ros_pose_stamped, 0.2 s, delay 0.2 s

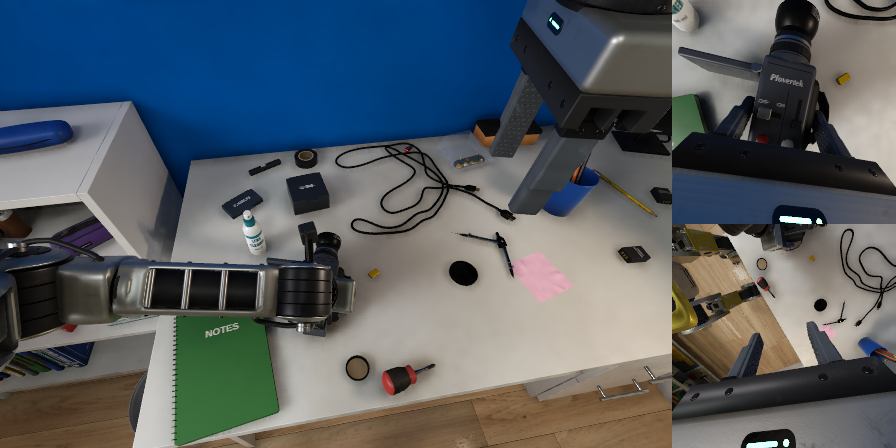R 330 -135 383, 0 1 -100, 100 -4 0, 60. L 389 41 43, 47 -4 -88, -8 -100 0, 77. Base. Head 3 50. Camera 117 4 557, 64 3 -77, 5 -100 0
right_pose: {position: {x: 0.3299, y: -0.1345, z: 0.3833}, orientation: {x: -0.721, y: -0.693, z: -0.004, w: 0.004}}
right_gripper: {position: 0.0601}
left_pose: {position: {x: 0.3889, y: 0.0411, z: 0.0432}, orientation: {x: 0.969, y: -0.041, z: 0.244, w: 0.009}}
left_gripper: {position: 0.0768}
base: {forward: 0.0000, left: 0.0000, turn_left: 0.000}
head: {pan: 0.053, tilt: 0.873}

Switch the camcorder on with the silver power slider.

right_pose: {position: {x: 0.3299, y: -0.1345, z: 0.3835}, orientation: {x: -0.721, y: -0.693, z: -0.004, w: 0.004}}
left_pose: {position: {x: 0.3795, y: 0.0418, z: 0.0630}, orientation: {x: 0.970, y: -0.040, z: 0.238, w: -0.004}}
base: {forward: -0.0001, left: 0.0000, turn_left: 0.000}
